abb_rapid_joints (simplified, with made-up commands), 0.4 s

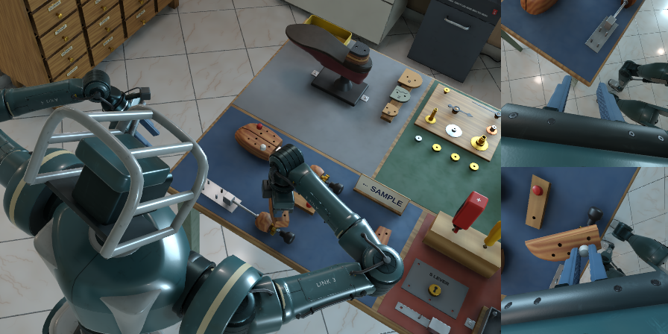R joints 83 41 -83 114 -95 95 126, 406 -143 117, 1 -2 -100, -80 -60 0, 15. L joints 34 79 -34 128 -81 64 -26, 378 229 146, 22 -53 -82, -92 -38 0, 42. Torso joints 411. Base. Camera -263 -386 1308, 51 25 -82, 54 -84 8
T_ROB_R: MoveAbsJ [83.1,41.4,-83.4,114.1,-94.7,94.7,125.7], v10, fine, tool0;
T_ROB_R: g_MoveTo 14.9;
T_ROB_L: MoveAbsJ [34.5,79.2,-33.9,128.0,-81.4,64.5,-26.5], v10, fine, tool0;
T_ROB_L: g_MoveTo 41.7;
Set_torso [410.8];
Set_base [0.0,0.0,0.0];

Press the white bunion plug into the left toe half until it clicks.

T_ROB_R: MoveAbsJ [83.8,24.3,-84.7,107.7,-95.5,95.2,109.8], v300, fine, tool0;
T_ROB_R: g_MoveTo 0.0;
T_ROB_L: MoveAbsJ [34.3,79.3,-33.9,128.0,-81.3,64.3,-26.6], v10, fine, tool0;
Set_base [0.0,0.2,0.0];
